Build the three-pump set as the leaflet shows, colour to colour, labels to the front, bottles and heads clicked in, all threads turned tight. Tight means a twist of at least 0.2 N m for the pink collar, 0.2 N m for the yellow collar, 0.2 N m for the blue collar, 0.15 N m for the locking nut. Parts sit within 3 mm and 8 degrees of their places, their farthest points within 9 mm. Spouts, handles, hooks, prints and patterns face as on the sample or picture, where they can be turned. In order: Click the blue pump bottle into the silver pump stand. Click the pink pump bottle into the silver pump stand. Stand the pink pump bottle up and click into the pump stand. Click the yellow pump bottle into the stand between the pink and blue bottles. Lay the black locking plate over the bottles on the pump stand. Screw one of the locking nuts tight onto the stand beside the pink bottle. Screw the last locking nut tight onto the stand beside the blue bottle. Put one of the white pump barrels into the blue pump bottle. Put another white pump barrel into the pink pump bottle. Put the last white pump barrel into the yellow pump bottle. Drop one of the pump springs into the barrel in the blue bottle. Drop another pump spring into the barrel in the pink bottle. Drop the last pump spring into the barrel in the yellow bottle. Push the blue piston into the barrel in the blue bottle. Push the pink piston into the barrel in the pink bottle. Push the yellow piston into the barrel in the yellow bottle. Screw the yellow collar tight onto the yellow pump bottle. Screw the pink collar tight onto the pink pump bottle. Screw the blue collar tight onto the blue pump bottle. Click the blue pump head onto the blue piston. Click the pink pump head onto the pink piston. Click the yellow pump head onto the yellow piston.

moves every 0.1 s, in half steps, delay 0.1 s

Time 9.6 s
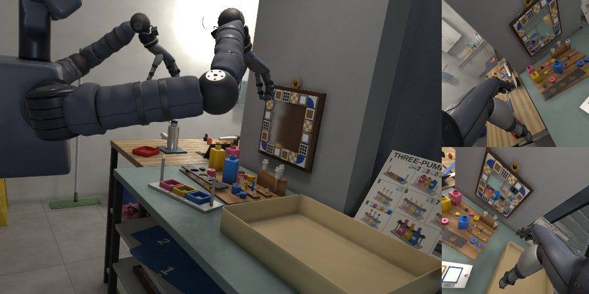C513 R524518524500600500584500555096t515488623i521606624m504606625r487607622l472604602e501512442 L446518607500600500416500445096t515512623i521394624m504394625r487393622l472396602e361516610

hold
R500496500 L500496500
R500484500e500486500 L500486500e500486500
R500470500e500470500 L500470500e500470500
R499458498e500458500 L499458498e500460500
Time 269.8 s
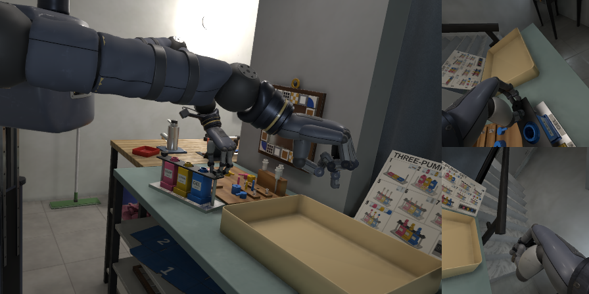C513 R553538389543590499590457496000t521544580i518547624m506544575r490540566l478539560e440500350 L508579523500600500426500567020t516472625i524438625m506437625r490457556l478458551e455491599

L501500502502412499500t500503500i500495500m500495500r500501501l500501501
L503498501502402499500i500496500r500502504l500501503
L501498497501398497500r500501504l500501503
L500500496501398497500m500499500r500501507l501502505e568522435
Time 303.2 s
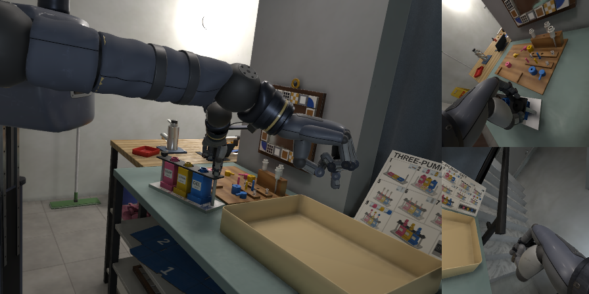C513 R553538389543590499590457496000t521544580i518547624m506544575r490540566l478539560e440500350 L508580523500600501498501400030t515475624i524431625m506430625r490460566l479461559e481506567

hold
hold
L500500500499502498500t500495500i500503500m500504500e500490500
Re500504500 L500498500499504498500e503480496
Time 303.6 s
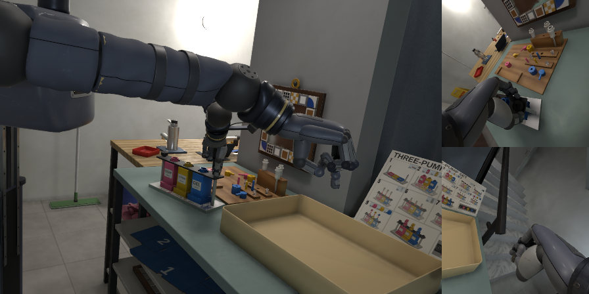C513 R553538389543590499590457496000t521544580i518547624m506544575r490540566l478539560e440500350 L508580523500600501498501400030t515475624i524431625m506430625r490460566l479461559e481506566

L500498500500506500500i500503500m500504500e503480496
L498500501501514502500t500501500i500503500m500504500e500484500
L500498500500548500500i500503500
L500500500500586500500t500498499i500499500m499500500
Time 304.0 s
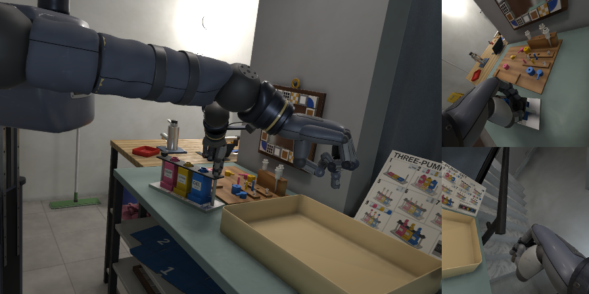C513 R553538389543590499590457496000t521544580i518547624m506544575r490540566l478539560e440500350 L508580523500600500488500401022t515472624i524435625m506436625r490460566l479461559e481502566

L498500501498604501500t501491498i500501500m500502499r500500499l500500499
L499498503498608501500t501486497i499504499m500504498r500500497l501500497
L499500503500608500500t500486497m500505498e454476572
L501500502499608498500i499505499m500506498r500500497l501499497
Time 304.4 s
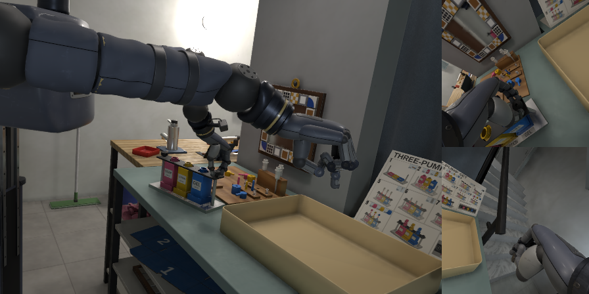C513 R553538389543590499590457496000t521544580i518547624m506544575r490540566l478539560e440500350 L508580523499600500422499438018t517469624i523436625m506437625r490460564l479461557e476498577

L501500502498608501500t499487496r500500497e429502589
L501500502500602500500r500500497l500500498
L501498502499564498500r500500497l500500498
L503498501499522498500t498488496r500500497l500500498
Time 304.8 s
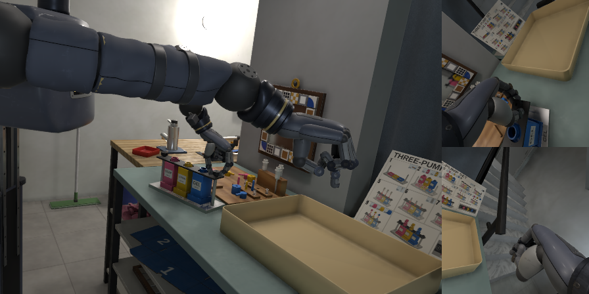C513 R553538389543590499590457496000t521544580i518547624m506544575r490540566l478539560e440500350 L507580523500600501400500508017t518468624i523436625m506437625r490460560l479460555e462496593

hold
Lt497490497m500505498r500499498l500499498
Lt498491498i500503499m500504499
Lt499497500i500501500m500501500r500500501l500500501
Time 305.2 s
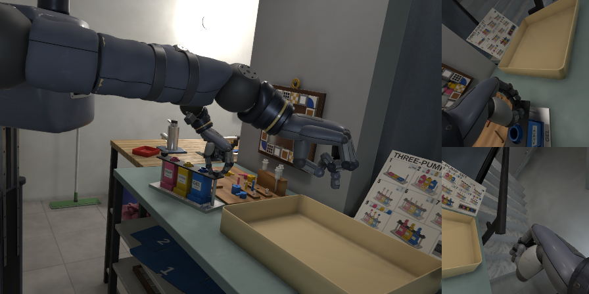C513 R553538389543590499590457496000t521544580i518547624m506544575r490540566l478539560e440501350 L508580523500600501401500512017t517469624i523436625m506437625r491460558l479459552e460496595

L502500499500488500500t500501500i500499500m500499500
L502500499500450500500t500502500i500497500m500498500
L500500500500412500500t500502499i500496500m500496500
L500502500500394500500t500502499i500496500m500496500e564524428
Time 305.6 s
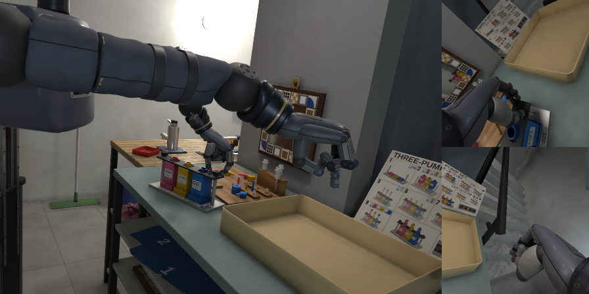C513 R553538389543590499590457496000t521544580i518547624m506544575r490540566l478539560e440501350 L508580523500600500401500487022t517472625i523434625m506436625r491460559l478460553e463498593

L502502499500390500500
L500500500502388499500e554526422
L497500499503388501500
L497500499501388502500t500501501m500499500r500500502l500500502e533530438
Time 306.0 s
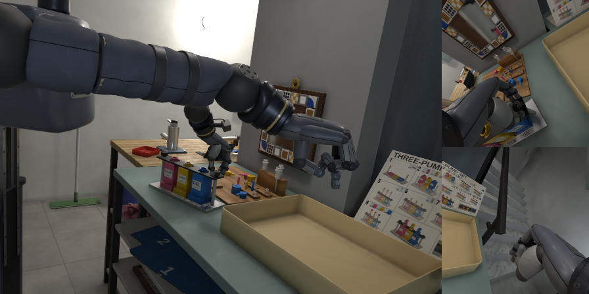C513 R553538389543590499590457495000t521544580i518547624m506544575r490540566l478539560e440500350 L508580523500600500434500425027t517474624i523431625m506432625r491460559l478460553e475503578

L497500499501396502500t499502501r500500504l501502503e528500442
L497500499500436500500t498502500i500499500m500499500l501502503
L500498500500478500500t498501500m500499500r499499503l501501503
Lr499500502l500500502
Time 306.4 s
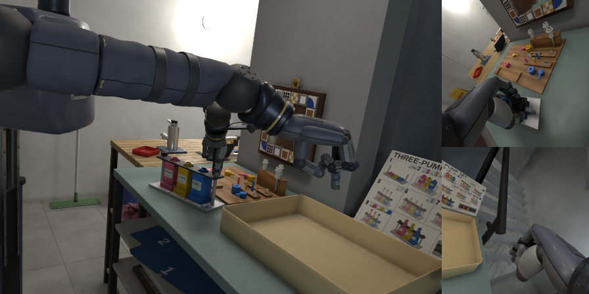C513 R553539389543590499590457496000t521544580i518547624m506544575r490540566l478539560e440501350 L508580523500600500498500400029t516476624i523431625m506431625r491460563l479462557e481505567

Lr500500502
Lr500500502l500500501
Ll500500501
Lt500495500i500504500m500505500
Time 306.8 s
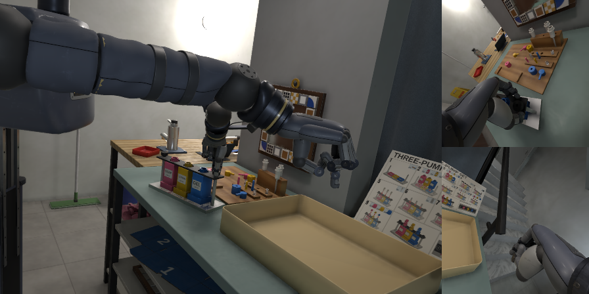C513 R553538389543590499590457496000t521544580i518547624m506544575r490540566l478539560e440501350 L508580523500600500498500400030t515476624i523430625m506431625r490460565l479461558e481506567

L500500500500504500500
Lt500495500i500504500m500505500
L500500500500506500500t500496500i500504500m500505500
L500500500500506500500t500501500i500504500
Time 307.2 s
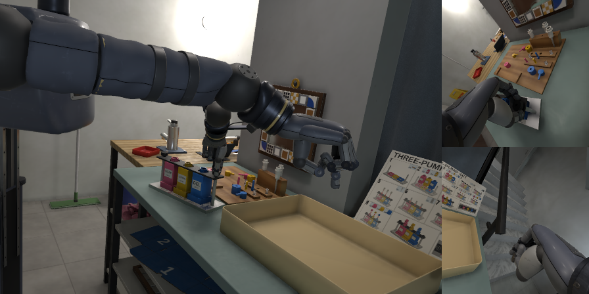C513 R553538389543590499590457496000t521544580i518547624m506544575r490540566l478539560e440501350 L508580523500600500496500400021t515472625i523435625m506436625r490460566l479461559e481505567

L500500500500506500500t500495499i500501500m500502499
L500504500500504500500t501484495i499505498m500506497r500500498l500499498
L500508500500504500500t502474491i499510496m500510495r500500497l501500497e501498497
L500512500500506500500t502473490i499511496m499512495r500500497l501499497e501500497
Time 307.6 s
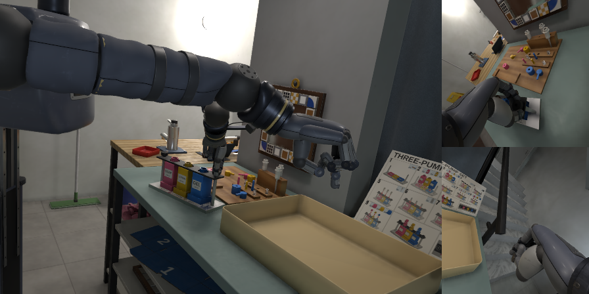C513 R553538389543590499590457496000t521544580i518547624m506544575r490540566l478539560e440501350 L508580523500600500492500400017t516469624i523437625m506438625r490460565l478461558e481505567

L499516503500506500500i498512496m499513495r500500497l501499498e501502497
L499518503500528500500r500500497l501499498
L501518502501566502500r500500497l500500498
L501518502501594502500t501474490r500500497l500500498e482476539
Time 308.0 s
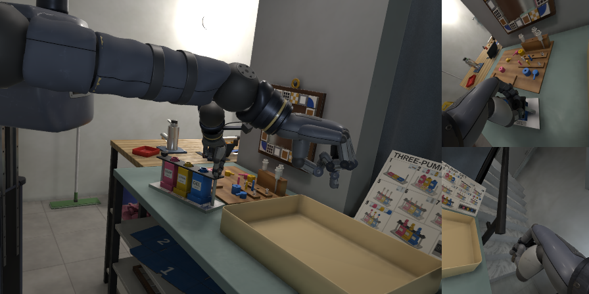C513 R552538388543590499590457495000t521544580i518547624m506544575r490540566l478539560e440500350 L508580523501600500475500403015t518468624i523437625m505438625r490460561l479460555e480504568

L502518504501604502500e472474551
L503518501501606502500r500499498l500499498e465476559
L503518501501606502500
L502518499501608502500e441502581
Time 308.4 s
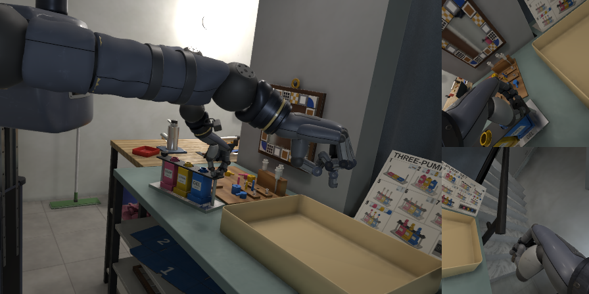C513 R552538389543590499590457496000t521544580i518547624m506544575r490540566l478539560e440501350 L507580523501600500416501446014t523467624i523436625m505441624r490459558l479459552e474498579

L501520497501608502500t494476490m501509495r500499498l500499499e428524587
L501518497501584502500t493478491i500512496m501508496e441524565
R505502497 L500518496501544502500
Lt489479492i500511497m500506497r499498499
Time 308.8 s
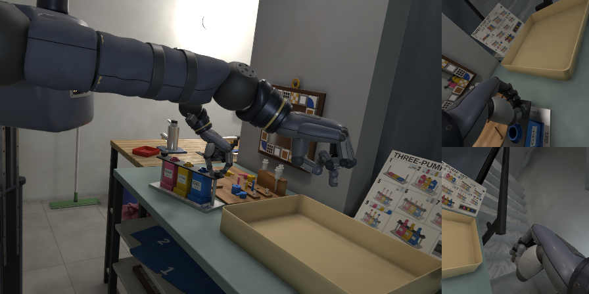C513 R552538390543590499590457496000t521544580i518547624m506544575r490540566l478539560e440500350 L508581524501600500400501507010t530465622i522437624m505444623r490458556l478458551e461499595

R504504495
Lt489480493
L499516494t495490497i500505499m501502499r500501500
L499512494t501500500i500501500m501500500
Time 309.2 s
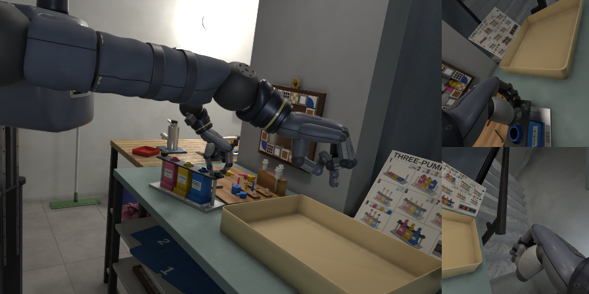C513 R552538389543590499590457496000t521544580i518547624m506544575r490540566l478539560e440500350 L508581524501600500400501509010t530465622i523437624m505444623r490457556l478458551e460499596

L499508494t500502500i500499500m500498500
L498504492t499503500i500497500m500497500
L498500492t499503500i500496500m500495500
L498498492t495506501i501493501m500490501r500501502l500501501
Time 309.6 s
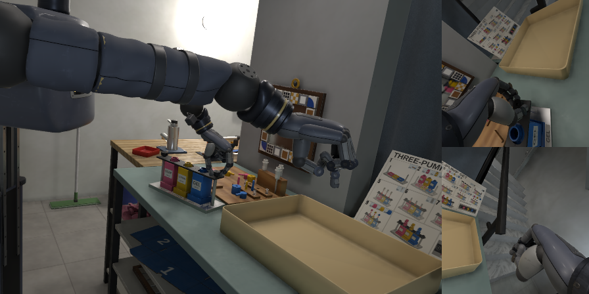C513 R553538389543590499590457496000t521544580i518547624m506544575r490540566l478539560e440500350 L508581524500600500400500510013t531467622i522436624m505443623r490458556l478458551e460499596

L499496494500478500500t491509502m501488502r500501506l500500503
L498496496500434500500t488507502i501498501m502488503r500500505l500501503e542510460
L499498498500428500500t490503501m501496501r500501503l501502506
L502500499502460499500i500501500r500500502
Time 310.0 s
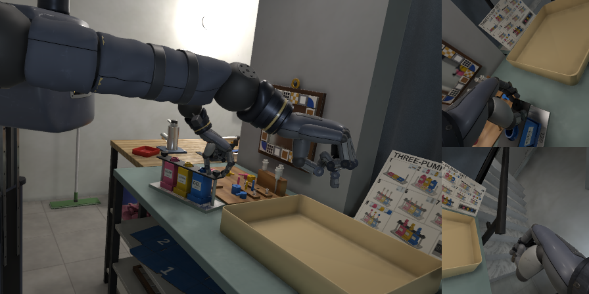C513 R553538389543590499590457495000t521544580i518547624m506544575r490540566l478539560e440500350 L508580523500600500401500488030t522475624i523430625m506430625r490459561l478459554e464500592

Lt497500500m500502500r500500502l500500503
Lr500500502l500500502
Lt499500500r500500502
Lr500500502
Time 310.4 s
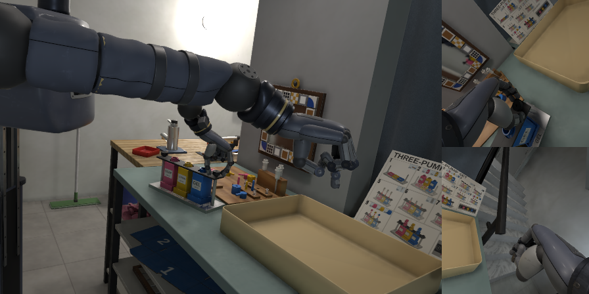C513 R553538389543590499590457496000t521544580i518547624m506544575r490540566l478539560e440500350 L508580523500600501404500471030t516476624i523431625m506430625r490459564l478460559e467501589

Lt499496500i500503500m500504500r500501502
L499500498500502500500i500504500m500505500
L498498501500504500500t500496500i500504500m500505500r500500501
L498498501498506501500t500496500i500504500m500505500
